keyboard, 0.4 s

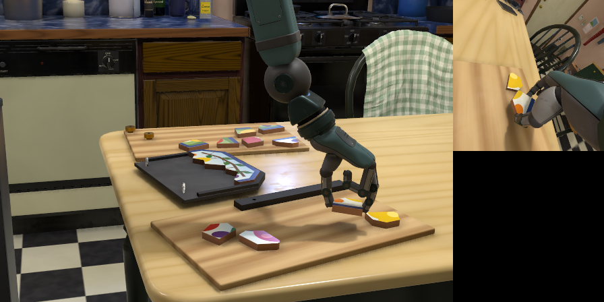R 216 394 999, 0 100 4, 95 1 -32, 28, tips 15 17 125, 15 76 126, 7 44 64. Base. Camera 1198, 1 29 96, 100 -2 0

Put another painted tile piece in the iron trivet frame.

> a41 r31 w43 k10 q27 j14 x15 middle 0 1 -2
